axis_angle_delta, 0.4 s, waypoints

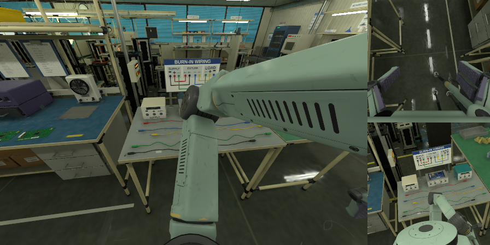R 281 -238 306, 11 -46 -88, -98 -18 -3, 120. Base. Camera 242 14 519, 80 12 -58, 15 -99 0

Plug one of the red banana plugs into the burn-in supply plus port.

position: 0.1 -0.1 -0.1; rotation: 0.76 0.63 -0.16 0.1; gripper: 12.0
base: 3.3 -3.8 3.8
